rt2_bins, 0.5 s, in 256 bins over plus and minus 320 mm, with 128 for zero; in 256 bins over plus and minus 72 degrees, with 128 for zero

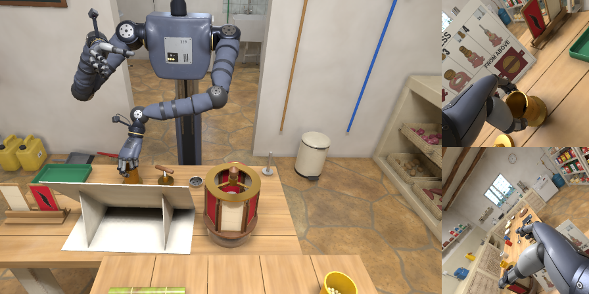R 515 -126 529, 41 91 -9, 91 -41 -2, 96, tips 15 -12 123, 21 106 124, 4 106 125, -13 107 122, -28 104 102. L 531 -158 90, -1 -1 -100, -97 26 0, 54, tips 15 -10 124, 24 -79 125, 6 -78 125, -10 -40 65, -22 -40 58. Camera 1346 200 787, -82 1 -57, -2 100 3

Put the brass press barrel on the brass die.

0 128 128 128 128 128 128 0 128 128 128 128 128 128 128 128 128 128 128 128 128 128 128 127 128 142 128 128 129 157 128 125 127 128 130 128 128 130 128 128 128 126 128 128 127
